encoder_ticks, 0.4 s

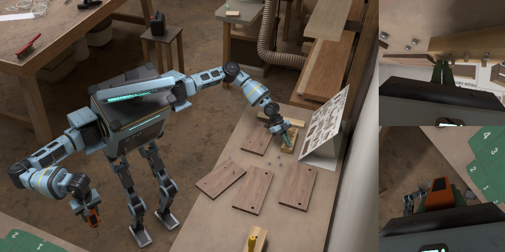R joints 125 80 -84 117 97 -101 -142, 406 -415 1005, 1 0 -100, 0 -100 0, 42. L joints 131 90 -131 81 117 -19 -29, 501 667 836, 71 1 -70, -1 100 0, 5. Torso joints 402. Base. Camera 1405 -534 2312, -62 39 -68, 57 82 -5
3471,2962,1090,3384,3153,897,430,42,3537,3078,557,2966,3383,1827,1721,5,402,0,0,2048

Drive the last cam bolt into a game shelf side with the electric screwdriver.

3472,2960,1091,3383,3154,895,431,32,3524,3067,549,2956,3428,1842,1686,0,402,0,0,2048
